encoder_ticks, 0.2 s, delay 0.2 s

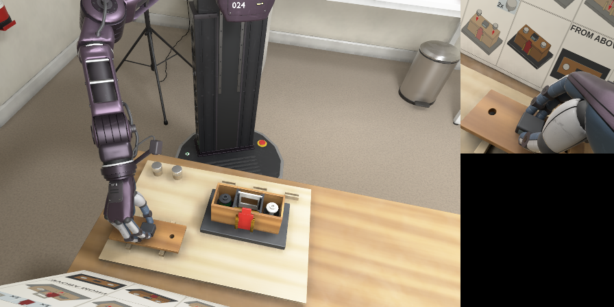R joints 84 48 -115 56 -81 21 -138, 655 -346 49, 16 36 -92, 91 -41 0, 20, tips 13 22 105, 20 54 106, 5 55 105, -8 34 55, -18 33 50. Torso joints 622. Camera 1034 -285 649, -66 18 -73, 23 97 4
3009,2592,737,2685,1129,2288,476,20,13,22,105,20,54,106,5,55,105,-8,34,55,-18,33,50,622

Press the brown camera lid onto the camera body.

3007,2592,737,2684,1130,2288,475,3,14,36,102,19,48,104,5,51,104,-8,34,53,-17,33,48,622
